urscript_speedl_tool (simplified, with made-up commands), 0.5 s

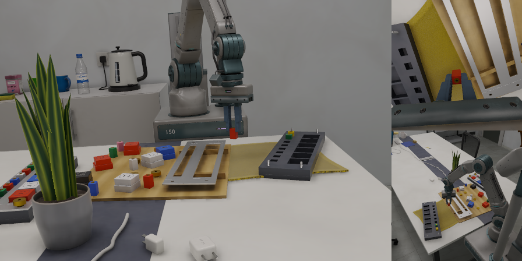R 90 254 1138, 0 100 -1, -89 0 45, 17. Base. Camera 355, -2 22 98, 100 7 0

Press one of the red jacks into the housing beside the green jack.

speedl(in_tool([-0.183, -0.151, 0.009, 0.01, -0.01, -0.11]), a=5)
rq_move(255)
set_base([0.000, 0.000, 0.000])
